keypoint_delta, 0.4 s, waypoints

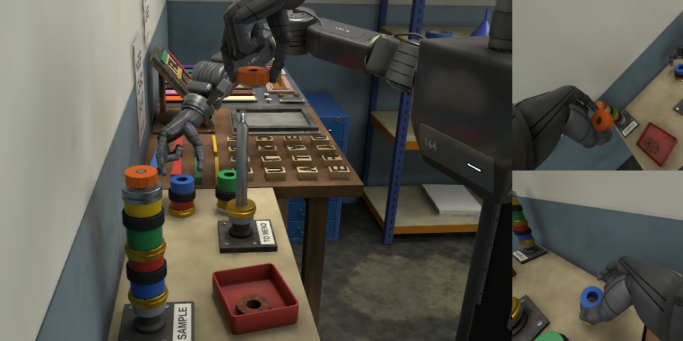R -128 406 964, 21 81 -55, -94 0 -35, 38, tips 13 5 104, 13 74 105, 5 37 62, -8 34 55, -18 32 50. L 0 151 649, 0 100 0, 100 0 0, 20, tips 14 -17 104, 13 -61 106, 5 -37 53, -8 -36 47, -18 -35 42. Base. Camera 1346, 1 39 92, 100 -3 0

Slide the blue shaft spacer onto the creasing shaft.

R501524499492501498508501504t500506500i500493500m500500500r500500500l500500499 L500500500485500501515500500t502478494i502521494m500500500r500501501l500500500 B500500500
